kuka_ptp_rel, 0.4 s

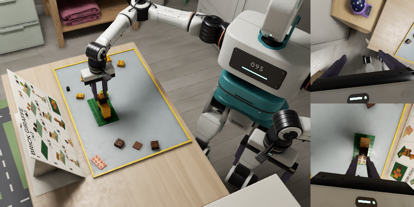R joints 91 80 -96 87 -90 86 -54, 423 -526 89, 0 -1 -100, 88 -48 0, 31. L joints 112 36 -90 89 -72 103 -125, 474 181 284, 0 0 -100, 0 -100 0, 128. Torso joints 326. Base. Camera 1082 162 1193, -54 -33 -77, -58 81 6

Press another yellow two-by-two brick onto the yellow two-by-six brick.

R: PTP_REL {A1 0.44, A2 0.30, A3 0.47, A4 0.31, A5 0.08, A6 0.77, A7 0.01}
R: GRIP(41.7)
L: PTP_REL {A1 0.01, A2 0.22, A3 0.03, A4 0.28, A5 0.01, A6 -0.05, A7 0.06}
